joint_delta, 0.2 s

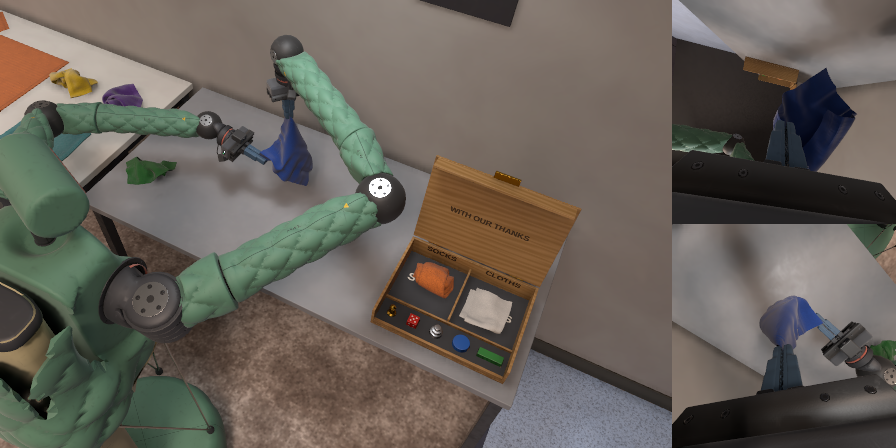R joints 106 42 -90 99 -77 99 8, 787 -185 1165, 0 0 -100, -75 66 1, 2. L joints 76 36 -85 105 -39 29 -66, 728 -122 1001, -8 -97 -22, 100 -8 -1, 2. Torso joints 624. Base. Camera -353 -814 2258, 58 23 -78, 42 -91 4

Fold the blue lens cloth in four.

R504505492513500496597498 L547516461521473497549499 T499 B500500500
